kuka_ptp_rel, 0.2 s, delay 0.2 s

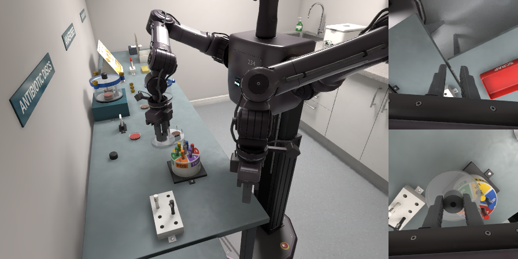R joints 118 20 -113 100 -73 23 43, 470 -60 190, 0 0 -100, -82 -58 0, 30. L joints -16 128 14 117 -66 29 89, 414 359 223, 0 0 -100, 70 71 0, 21. Torso joints 789. Base. Camera 732 690 695, -40 -75 -53, -87 49 -4

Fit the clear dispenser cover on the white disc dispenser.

R: PTP_REL {A1 0.53, A2 -0.05, A3 1.70, A4 4.98, A5 0.39, A6 -0.59, A7 -2.04}
R: GRIP(0.0)
L: PTP_REL {A1 -0.11, A2 0.07, A3 0.08, A4 -0.05, A5 0.04, A6 0.02, A7 0.04}
